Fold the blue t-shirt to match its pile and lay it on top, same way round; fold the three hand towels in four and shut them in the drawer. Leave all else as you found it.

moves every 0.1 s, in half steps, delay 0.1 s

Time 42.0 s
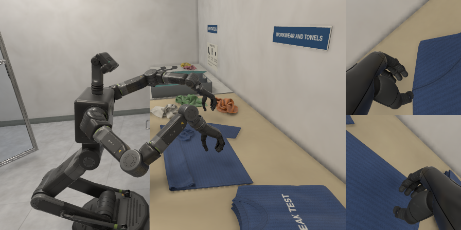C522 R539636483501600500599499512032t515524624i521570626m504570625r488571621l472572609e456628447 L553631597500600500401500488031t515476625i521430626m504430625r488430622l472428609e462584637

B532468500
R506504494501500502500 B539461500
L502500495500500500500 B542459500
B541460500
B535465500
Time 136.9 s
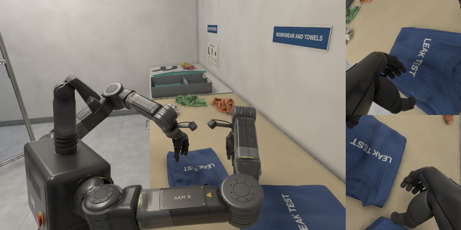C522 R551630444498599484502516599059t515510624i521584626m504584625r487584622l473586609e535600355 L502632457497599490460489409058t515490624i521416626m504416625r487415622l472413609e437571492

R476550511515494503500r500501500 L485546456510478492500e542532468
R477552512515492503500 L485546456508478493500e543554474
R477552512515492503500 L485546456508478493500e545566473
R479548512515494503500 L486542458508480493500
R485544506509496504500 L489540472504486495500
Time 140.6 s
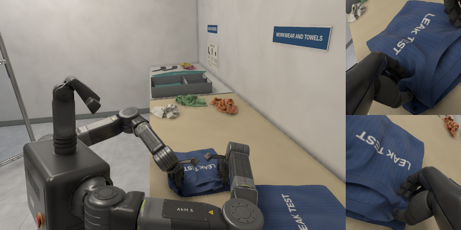C522 R545657454495600501495499600028t515518625i521560626m504561625r488558622l472567610e535613354 L500657450506600500483501401021t515475625i521439625m504439624r488442622l472441609e448597488

R497510506t500504500i500494500m500496501r500495500l500494500 L499510507t499494499i500505500m500503501r500505500l500506500
R497510506i500493500m500496501r500495500l500494500 L498512508t499496499i500506500m500503501r500505500l500506500
R497510506t500504500i500493499m500496500r500495500l500494500 L498512508i500505500m500503501r500505500l500506500
R497510506i500493498m500495500r500495500l500494500 L498512508i500506500m500503501r500505500
Rm500496500r500495500l500494500 Li500501500m500503501r500504500
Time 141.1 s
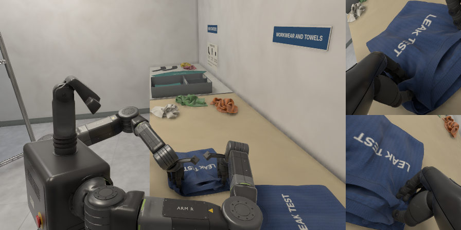C522 R545657456495600500495499600021t515516625i522551626m504554625r487551622l472558610e535614356 L500657451506600500483501401015t516475626i521446626m504445624r487450622l472450610e447597489

Rm500496501l500494500 Li500499500m500503501
Rm500496500l500494499 Li500498500m500504501
Rm500496500 Lt500483497i500506498m500501500
Rt501518498i499497499m500499499 Lt502469491i499513495m500503498
Rt503532493i498490496m500496498 Lt503458484i498519491m500506496
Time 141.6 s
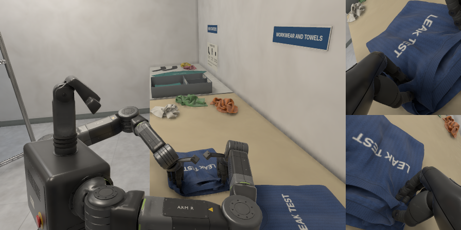C522 R545657456495600500495499600018t514516625i522548625m504548625r487547622l472549609e535614357 L500657452506600499483500401009t516475626i521452625m504449625r487453622l472451609e447597489

Rt504543486i497483492m501492496 L497510499t504458482i497519490m500508496
Rt504540485i498482491m501491496
Rt504536485i498480490m501491496
Rt504536485m500490496 Lm501508497
Rt504537485
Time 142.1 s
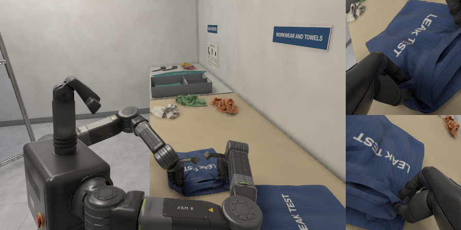C522 R545657456495600500495500600004t515528624i521548625m506547624r487547622l472549609e535613356 L500657451506600499483500401004t516470625i521452625m504450624r487453622l472451609e447597489

Rt504537484 Lt504460482
Rt504538484i498481490
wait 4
R496498502502500499500 L496498505503500501500
R496486502504500500500 L496486505504500500500
R497476504505500502500 L495478503506500499500
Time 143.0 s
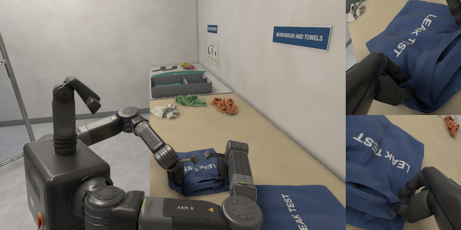C522 R545657456495600501495499600004t516528624i521548625m507546625r487546622l472549609e535613356 L500657452506600500483501401004t516469625i521451625m504450624r487453622l472451609e447596489

R496470502507500501500 L494470501506500499500
R496466502506500499500 L493468499506500499500
R496466502506500499500 L494468501506500499500m501509495
R499468503507500501500 L494470501506500499500
R498472501505500502500 L495472503506500499500
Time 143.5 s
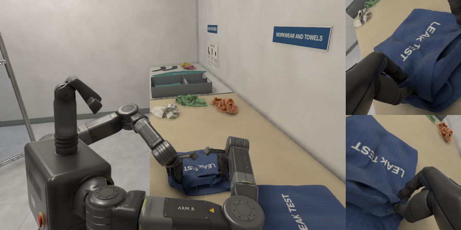C522 R545650457495600506495494600004t516529624i521548625m508547626r487547622l472549609e535612354 L499650453507600505483507402003t516468625i522450625m505449625r487453622l472451609e447592488

R498482501 L496482500
R496492502
hold
hold
hold
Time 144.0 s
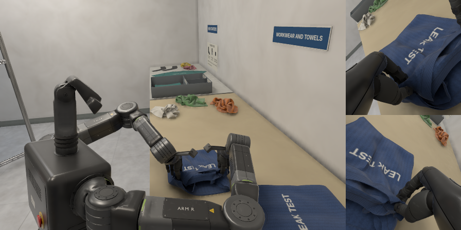C522 R545647457494600508495492600004t516529624i521548625m508547626r487547622l472549609e535611354 L499647453507599508483509402003t517468625i522450626m505449625r487453622l472451609e447590488

hold
hold
hold
L498498501
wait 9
R497510499495500498500 L497508499496500502500e500500500
R496522497490500499500 L497518499494500501500
R496530497486500499500e501494515 L497522499492500502500
R497528499486500499500 L497522499491500500500
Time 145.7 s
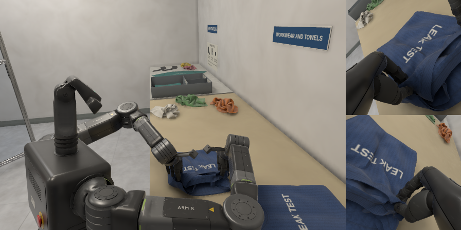C522 R545650457495600504495496600004t516529624i521548625m508547626r487547622l472549609e535612355 L499649453506600505483506402003t517468625i522450625m505449625r487453622l472451609e447591488

R497526499486500499500 L498522496491500500500
R496526497486500499500 L498522496491502500500
R498516496 L499514498
R497506499496500500500 L498504501498500501500
hold
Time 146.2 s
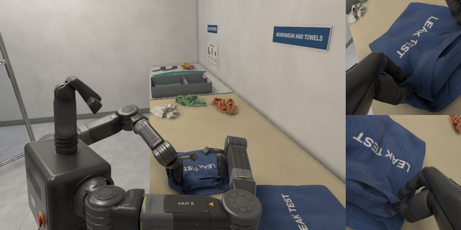C522 R545656456495600493495507600003t516529624i521548625m508547626r487547622l472549609e535611359 L499654452505600499482500402003t517468625i522450625m505449625r487453622l472451609e446595490

hold
hold
R497500495t503532487i498486493m497493495r499505501l499503502
R499500489497500499500t501510498i501512503m497510501r498519503l496517504
R498500488t500482501i500536503m498536502r497535502l498536501
R499500489497500499500t499469500i500541500m500546500r499536500l502534498
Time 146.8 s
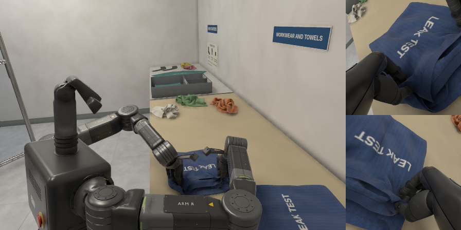C522 R545656454495600492495508600014t516531624i522561628m504559627r485565625l468567613e535611358 L499654452505600499483500402003t517468625i522450625m505449625r487453622l472451609e446595490

R499500494t499464499i498536496m500539497r501524498l503524496
R499500494497500499500t499482499i498525494m500526496r503511498l502513496
R497500495496500500500t500496500i498516495m500515497r502507498l501507497
R497498495t501502500m500509498r501505499
R497498495t500502500i500503499r501505499l501502499
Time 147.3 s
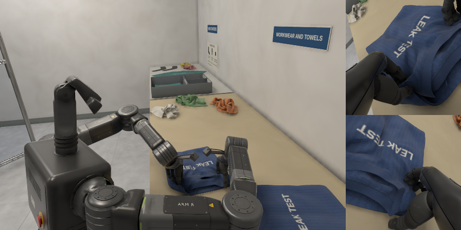C522 R545656452495599490495510599087t515500625i520603622m504600623r487593622l472592608e535610358 L499654452505600499483500402003t517468625i522450625m505449625r487453622l472451609e446595490

R499498494i501495502m500501500
R499498494i501491503m499499501
R498498492i501491503m499497502
R498498492i501493502m499495502r500499500
R498498492i501494502m500495502
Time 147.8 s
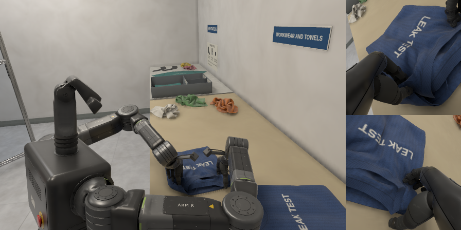C522 R545656451495599490495510599082t515500624i521595625m504599624r488595621l473593608e535610356 L499654452505600499483500402003t517468625i522450625m505449625r487453622l472451609e446595490

R498498492m500495501
R498498492m500496501
R498498492m499496501
R499498494
R499500494i500499500
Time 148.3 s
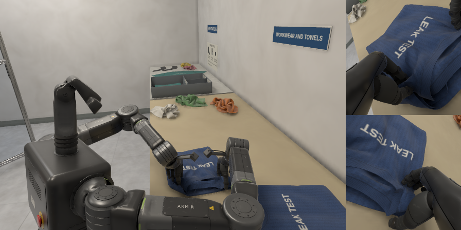C522 R545656449495599490495510599077t515500624i521591626m504593625r488594621l473593608e535610354 L499654452505600499483500402003t517468625i522450625m505449625r487453622l472451609e446595490

R498500492
R498498492i500500499
R496498493
R497498495i500501499m500499500
R499498494i500501500
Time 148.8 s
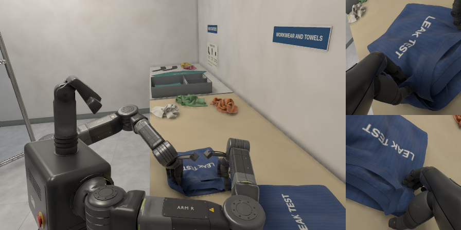C522 R545656447495599490495510599077t515500624i521592625m504593626r488594621l473593608e535610353 L499654452505600499483500402003t517468625i522450625m505449625r487453622l472451609e446595490

R498498492
R498498492
R498498492
R499498494
Rm500499500
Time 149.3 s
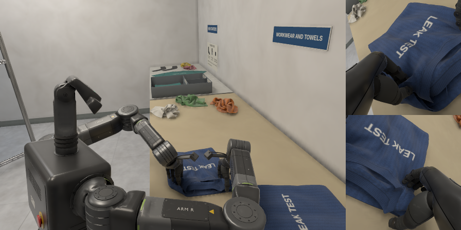C522 R545656445495599490495510599078t515500624i521593625m504593625r488594621l473593608e535610351 L499654452505600499483500402003t517468625i522450625m505449625r487453622l472451609e446595490

hold
hold
hold
Ri500500501
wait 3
R497502499506498499500
R499506498513498499500i500500499
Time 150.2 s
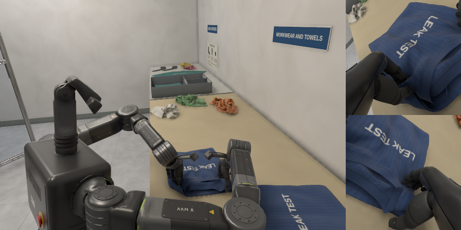C522 R545656446496600491494509599078t515500624i521593626m504593625r488594621l473593608e535611350 L499654452505600499483500402003t517468625i522450625m505449625r487453622l472451609e446595490

R500508496516498500500
R500508496516496500500
R501510497518496499500
R501510497515498499500
R499506498509498500500m500501500
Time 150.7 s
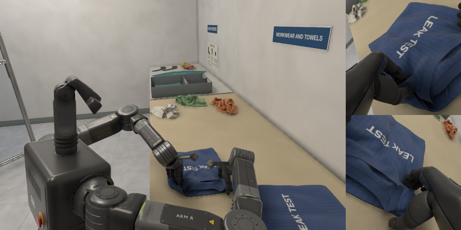C522 R546658445496600506492493599078t515500624i521593625m504592625r488594621l473593608e533614344 L499654452505600499483500402003t517468625i522450625m505449625r487453622l472451609e446595490

R499504498
R500502500500500500500
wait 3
R496502502t500504500i500495500m500496500r500496500l500496501
R496502505500500500500t500505500i500494500m500495500r500494500l500495502
R497502506t500505500i500494500m500495500l500494501
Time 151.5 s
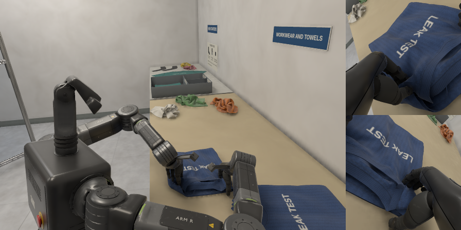C522 R546658446496600508491491599074t515502624i521592625m504591625r488592621l473590609e533615343 L499654452505600499483500402003t517468625i522450625m505449625r487453622l472451609e446595490

R498500505500500500500t500505500i500493500m500495500r500495500
R497500506t500505500i500493500m500495500r500495500l500498499
R497502506500500500500t500505500i500493501m500495501r500495500l500497500
R497502506502500499500t500505500i500494501m499495501r500495500l500495500
R498502505t500505500i500495500m499495500r500495500l500495500
